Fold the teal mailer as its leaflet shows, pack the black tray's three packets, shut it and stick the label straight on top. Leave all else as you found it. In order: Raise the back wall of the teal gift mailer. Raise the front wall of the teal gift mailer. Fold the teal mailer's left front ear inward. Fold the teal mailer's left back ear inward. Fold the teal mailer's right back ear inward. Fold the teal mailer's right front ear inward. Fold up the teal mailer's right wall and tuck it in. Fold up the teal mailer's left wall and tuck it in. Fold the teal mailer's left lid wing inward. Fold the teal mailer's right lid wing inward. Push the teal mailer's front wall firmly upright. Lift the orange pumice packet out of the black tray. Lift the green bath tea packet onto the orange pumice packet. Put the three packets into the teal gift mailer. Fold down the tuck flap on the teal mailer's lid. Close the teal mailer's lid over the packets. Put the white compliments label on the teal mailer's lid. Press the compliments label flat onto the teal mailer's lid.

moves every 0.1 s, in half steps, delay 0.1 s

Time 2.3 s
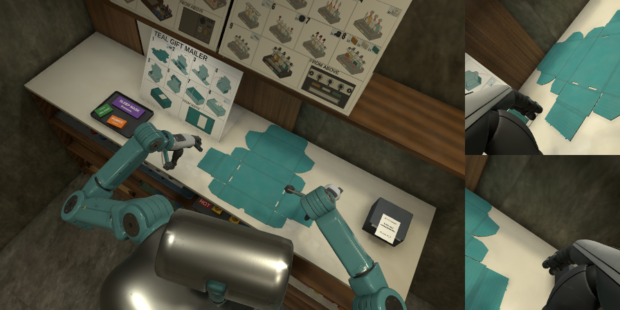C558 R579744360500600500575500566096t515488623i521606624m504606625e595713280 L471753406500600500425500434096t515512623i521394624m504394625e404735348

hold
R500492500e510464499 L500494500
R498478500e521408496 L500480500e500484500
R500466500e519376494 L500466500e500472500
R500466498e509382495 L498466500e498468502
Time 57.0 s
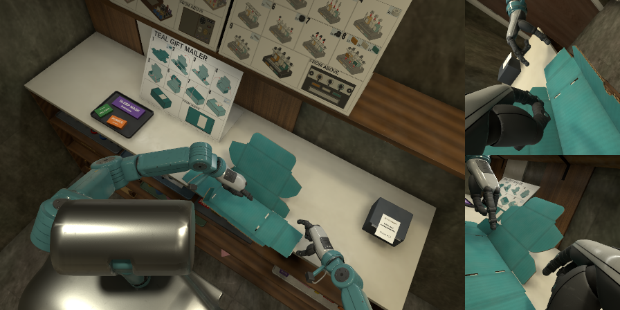C558 R566768342462587532504467594056t515498625i515595625m506543574e585708238 L513763382508597523406500534000t533422595i529390622m505460564e418731376

L498500500
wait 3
Lt500501502
Lt499515515i496501500m500500502
Lt493547531i491503502m501499505
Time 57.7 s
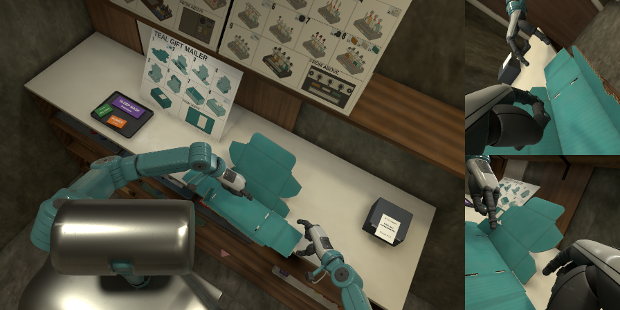C558 R566768342462587532504467594056t515498625i515595625m506543574e585708238 L513763382508597523406500534000t533423596i529390622m505460564e418731376

Lt488574529i491504502m501498507
Lt486573515i492504502m501499506
Lt488547501i494503501m500497506
Lt492526495m500498504
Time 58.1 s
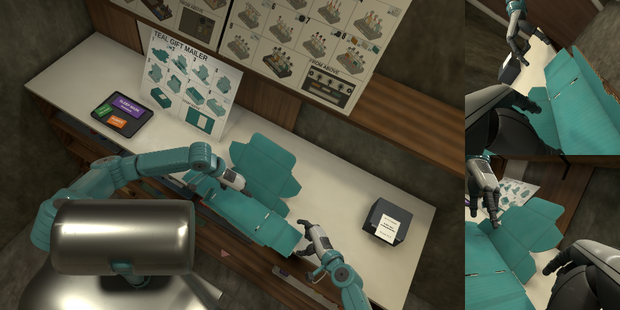C558 R566768342462587532504467594056t515498625i515595625m506543574e585708238 L513763382508597523406500534054t521495627i518394624m506458571e418731376

hold
hold
Rt505503501i501503499m500500501
Rt532522500i502514496m499499515
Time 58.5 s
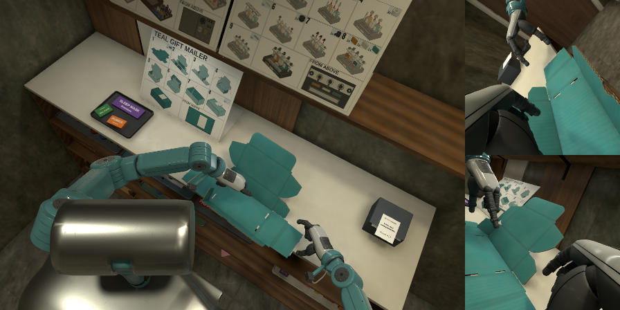C558 R566768342462587532504467594056t515498625i515595625m506543574e585708238 L513763382508597523406500534071t515512623i515396624m506456574e418731376

Rt554549487i507533486m498529545
Rt553573468i509542476m497581544
Rt520582453i509531480m499603516
Rt488565459i506516486m500581488
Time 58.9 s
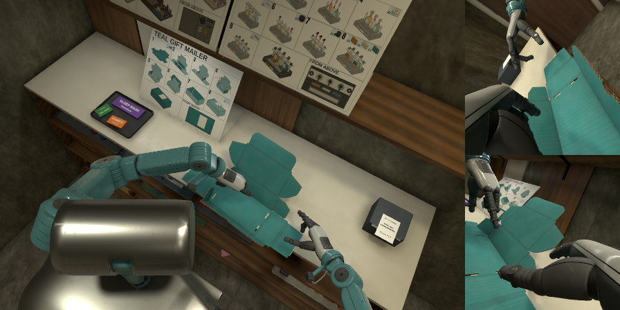C558 R566768342462587532504467594043t575552607i522632609m504589626e585708238 L513763382508597523406500534071t515512623i515396624m506456574e418731376

Rt478538476
Rt486514492i501500499m501509493
Rt496498505i501492507m500482511
Rt493489513i502485513m500425514
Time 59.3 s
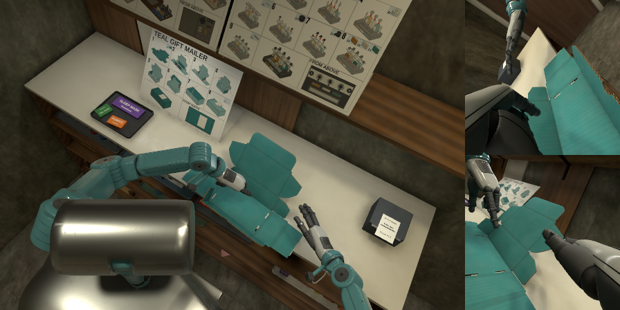C558 R566768342462587532504467594026t558602575i526640601m504647608e585708238 L513763382508597523406500534071t515512623i515396624m506456574e418731376

Rt486482517i502474518m501396478
Rt477482513m501417444
Rt482487507i501486508m501462443
Rt488492503i500493503
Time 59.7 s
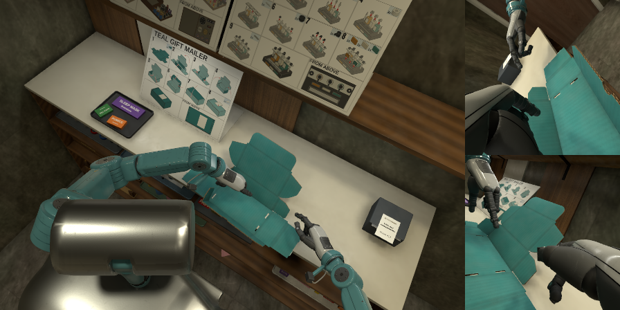C558 R566768342462587532504467594000t540585593i528615619m505541581e585708238 L513763382508597523406500534071t515512623i515396624m506456574e418731376

Rt496497500i500496502m500500491
Rt499497501
Rt500498500
Re493516495
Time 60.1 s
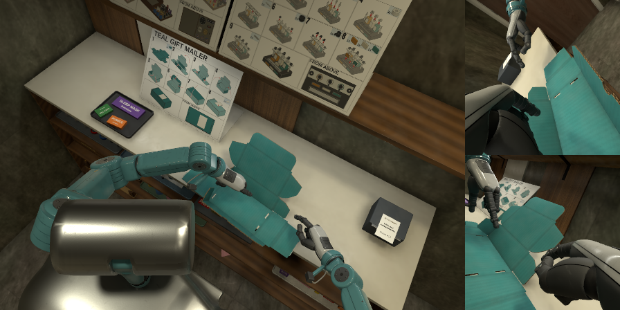C558 R566768342462587532504467594000t533579594i529610621m505540564e585708238 L513763382508597523406500534071t515512623i515396624m506456574e418731376

Re485530490
Re483534488
Re481534490
Re479536491
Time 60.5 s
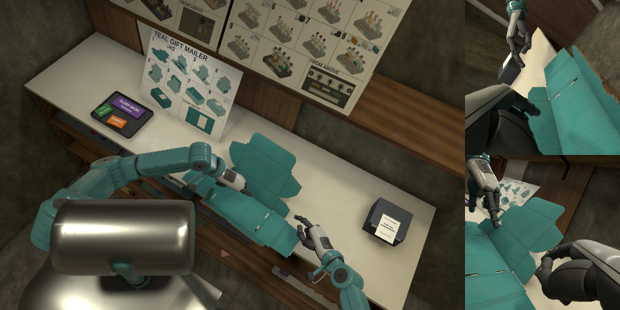C558 R566768342462587532504467594000t533578594i529610621m505540564e583713236 L513763382508597523406500534071t515512623i515396624m506456574e418731376

Re477538493
Re475542493
Re470546494
Re464550498
